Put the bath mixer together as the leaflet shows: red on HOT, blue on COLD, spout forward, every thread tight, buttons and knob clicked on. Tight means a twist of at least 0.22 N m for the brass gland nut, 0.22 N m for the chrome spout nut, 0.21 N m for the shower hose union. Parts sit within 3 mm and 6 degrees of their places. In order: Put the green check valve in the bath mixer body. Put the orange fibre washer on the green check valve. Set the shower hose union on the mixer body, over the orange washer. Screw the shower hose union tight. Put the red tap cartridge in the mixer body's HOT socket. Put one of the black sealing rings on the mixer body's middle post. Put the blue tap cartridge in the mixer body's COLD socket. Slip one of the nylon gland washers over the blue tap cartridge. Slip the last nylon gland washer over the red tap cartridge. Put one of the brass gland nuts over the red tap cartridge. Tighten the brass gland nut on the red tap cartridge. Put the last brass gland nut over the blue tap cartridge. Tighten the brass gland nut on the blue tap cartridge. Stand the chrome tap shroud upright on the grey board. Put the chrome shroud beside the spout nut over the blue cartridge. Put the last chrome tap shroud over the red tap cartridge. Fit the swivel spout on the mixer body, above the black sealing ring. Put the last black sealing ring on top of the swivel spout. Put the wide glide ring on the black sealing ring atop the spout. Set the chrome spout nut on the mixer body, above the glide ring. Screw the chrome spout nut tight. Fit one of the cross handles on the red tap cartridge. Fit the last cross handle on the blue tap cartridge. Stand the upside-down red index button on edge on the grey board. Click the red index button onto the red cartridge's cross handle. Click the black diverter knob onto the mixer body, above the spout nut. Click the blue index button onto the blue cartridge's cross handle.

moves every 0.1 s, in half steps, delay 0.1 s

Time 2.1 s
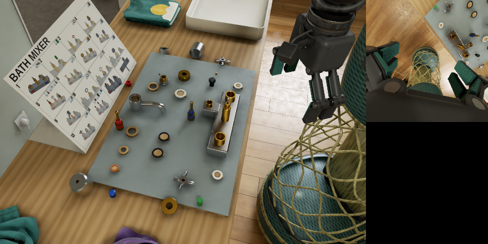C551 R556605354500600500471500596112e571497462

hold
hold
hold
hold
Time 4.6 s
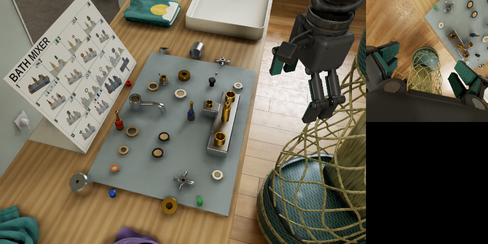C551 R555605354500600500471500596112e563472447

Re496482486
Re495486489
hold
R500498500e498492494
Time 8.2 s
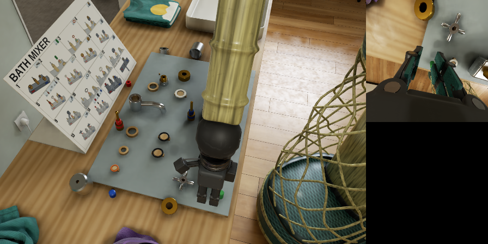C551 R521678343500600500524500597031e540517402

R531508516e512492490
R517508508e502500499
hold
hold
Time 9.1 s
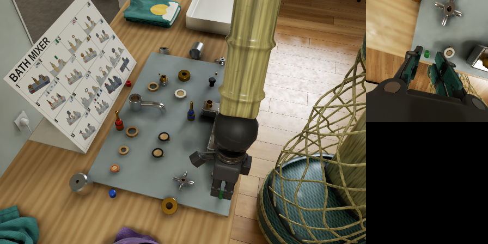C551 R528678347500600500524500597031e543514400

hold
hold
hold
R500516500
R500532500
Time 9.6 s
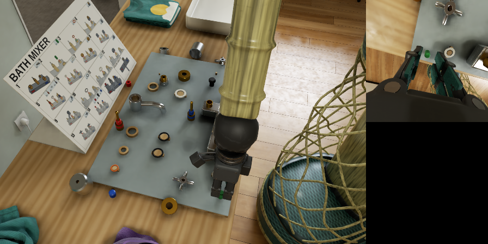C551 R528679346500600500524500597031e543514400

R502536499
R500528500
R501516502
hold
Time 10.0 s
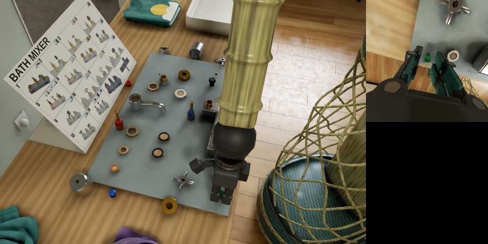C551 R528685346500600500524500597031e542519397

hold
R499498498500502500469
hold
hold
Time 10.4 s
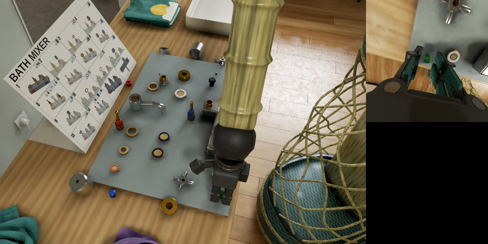C551 R528686346500600500525500597026e542520396

hold
hold
R500502500
hold
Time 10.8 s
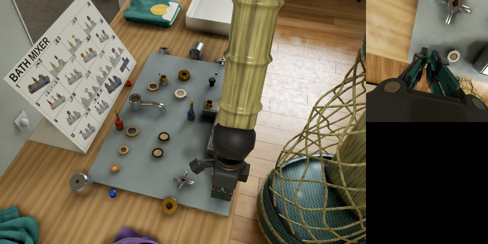C551 R528686346500600500525500597009e542520396

hold
R500494500
R499486503
R499476517
R500468538
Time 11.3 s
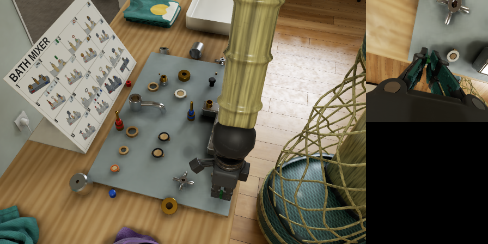C551 R528684346500600500525500597009e543519397

R497456563e497450544
R496450583e494440558
R495448593500498500500e494438565
R495450598e496440569
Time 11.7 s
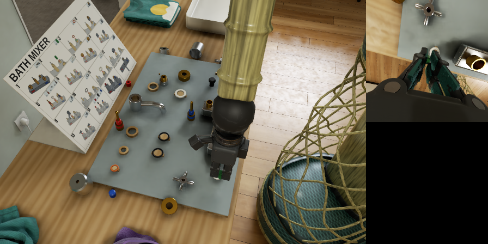C551 R527676359500600500525500597009e543508405

R497450599e500442571
R495450600e500444575
R493454601e500450578
R494462603e500456578
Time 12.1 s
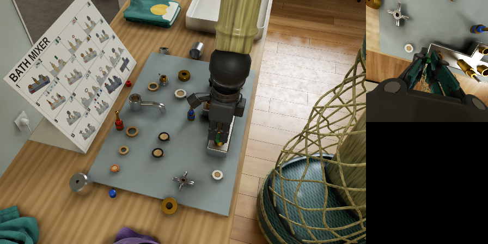C551 R526664381499600499524501597009e543494421

R495482605e497472566
R495506605e489490547
R495534598e481514522
R497554585e476532496
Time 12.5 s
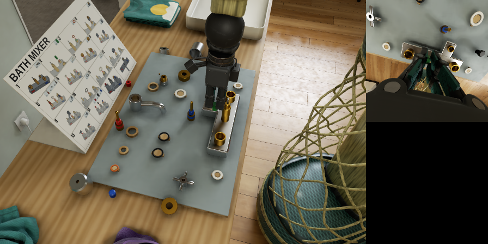C551 R525660404500600499524501597009e542488435

R497552563e479534482
R498538542e487526480
R499520522e495516484
Re501504490
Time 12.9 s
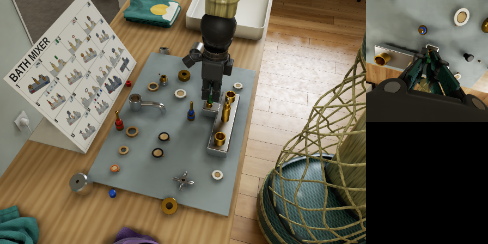C551 R524671418500600499524501597009e537494434

hold
hold
R499502503
R500506507
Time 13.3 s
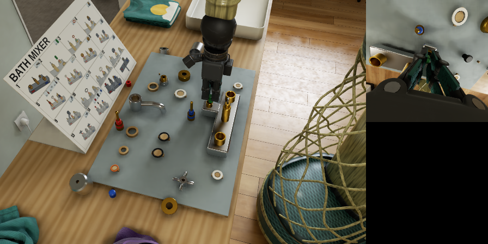C551 R524672419500600500525500597009e537495433

hold
hold
hold
hold
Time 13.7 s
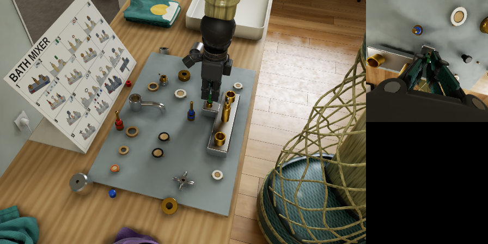C551 R524672420500600500525500597009e536496433

R500504500
R500508500
R500510500
R500510500
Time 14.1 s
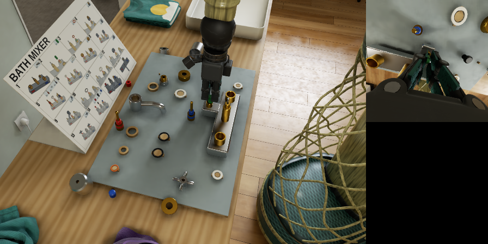C551 R524673420500600500525500597009e536497432

R502500499
hold
R499500498
hold
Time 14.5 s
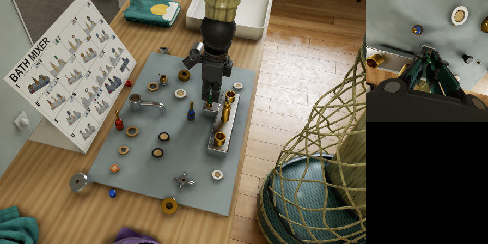C551 R524673420500600500525500597009e536497432

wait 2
R500502500
R500506500
R500508500
R500510500
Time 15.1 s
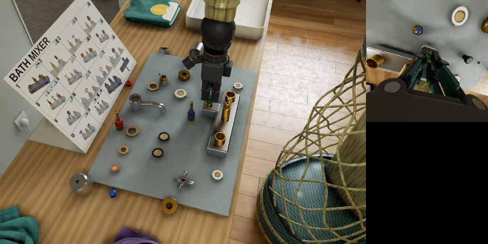C551 R524673420500600500525500597009e536497432

R500512500
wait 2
R502504499
R500500500
R500498500
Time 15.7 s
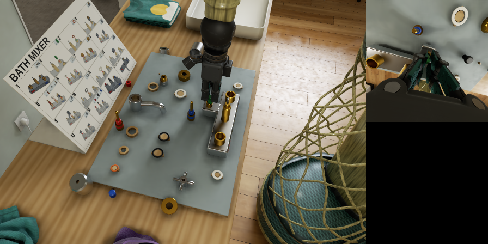C551 R524673420500600500525500597009e536497432

hold
hold
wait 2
R500504500
R500508500
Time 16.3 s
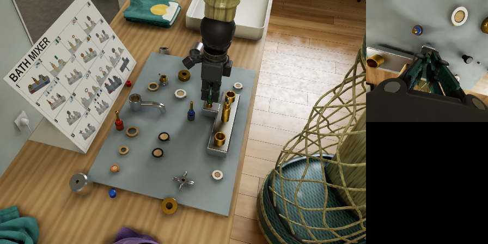C551 R524673420500600500525500597009e536497432

R500500500
hold
hold
hold
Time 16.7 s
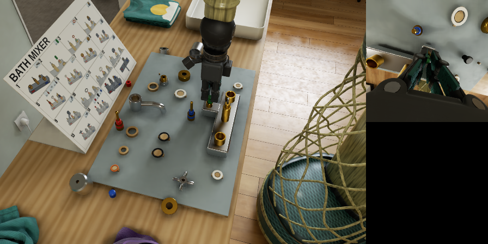C551 R524673420500600500525500597009e536497432

hold
hold
R500502500
R500506500
R500508500
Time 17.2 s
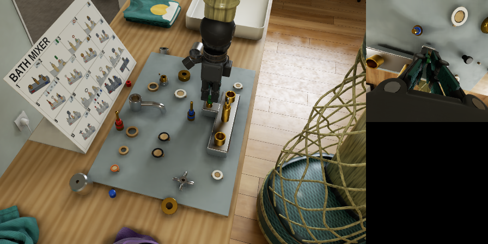C551 R524673420500600500525500597009e536497432

R500510500
hold
R503508498
hold
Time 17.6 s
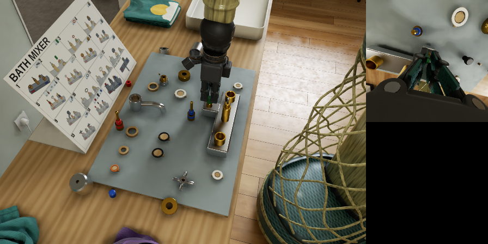C551 R524675420500600500525500597009e536498431

hold
hold
R502504499
R502508499
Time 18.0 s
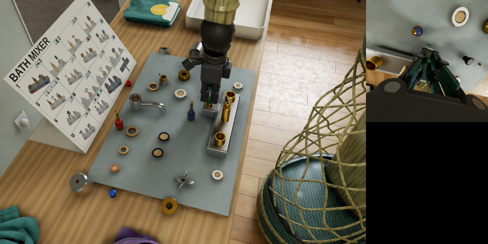C551 R524675420499600500525500597009e536498430

R503510501
R503510501
R502510499
R502510499
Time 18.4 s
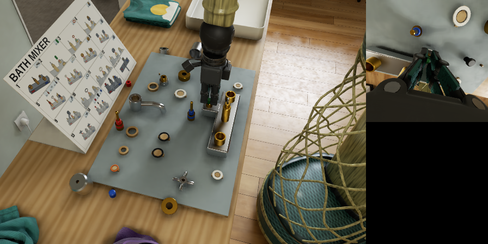C551 R524677420499600500525500597009e535500429

R500500500
R502500499
hold
hold
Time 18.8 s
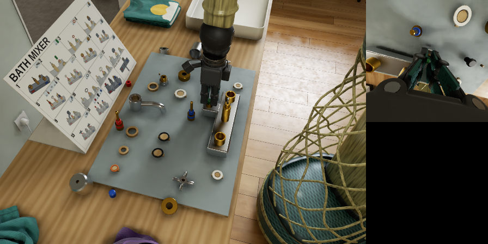C551 R524677420500600500525500597009e535500429

hold
hold
R502500499500500500514
hold
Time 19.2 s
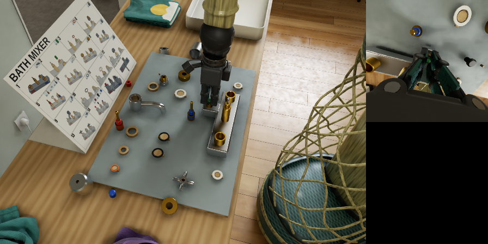C551 R524677420499600500524500597009e535500429

hold
R500498500
hold
hold
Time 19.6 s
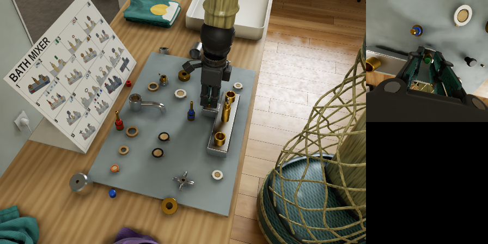C551 R524677420499600500524500597023e535500428

hold
R502490499
R500476500500500500515
R496460498
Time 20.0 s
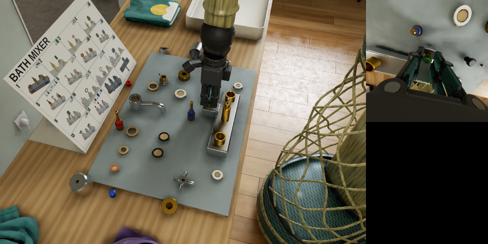C551 R524676420499600500524500597023e536499429

R489452490
R464456469
R437468450
R421490439e469524548
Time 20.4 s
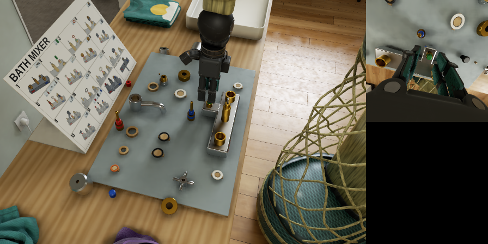C551 R520667417499600500524500597038e537492438

R415510433
R415522433
R417524432
R418522431498502501500e466564495
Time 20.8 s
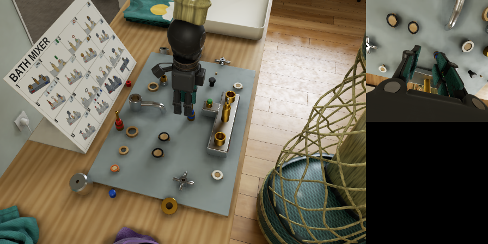C551 R502668403500600500524500597038e530501444

R417522432e469566491
R417524432e470568483
R417524432e473570479
R417524432e477572474
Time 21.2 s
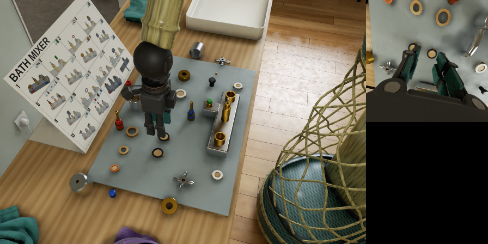C551 R484673388500600500525500597038e522515443

R419524433e479576471
R421524434e482578469
R425526438e486580464
R442526449e491570470
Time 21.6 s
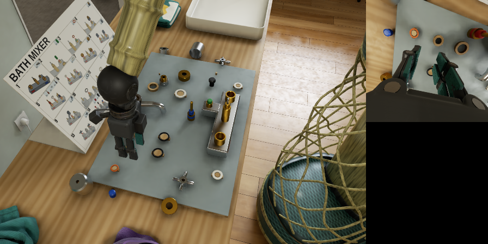C551 R466678373501600500525500597038e518532437

R460522466499500503500
R479512482
hold
hold
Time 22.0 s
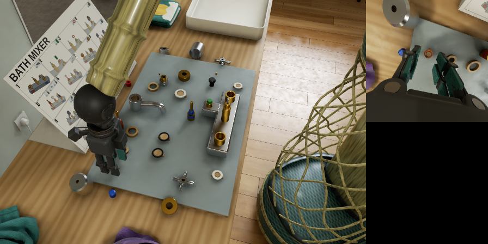C551 R456682366500600500526500597038e516544432

R502500499
R500504500
R498514504
R497524507501500502500
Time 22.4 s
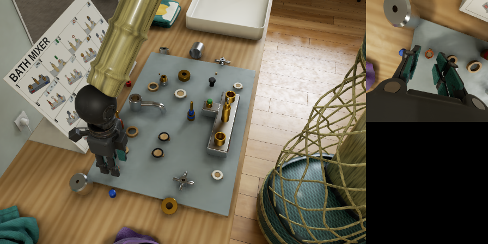C551 R456683365500600500526500597038e516544432

R496528505
R498524501
R501514502
hold
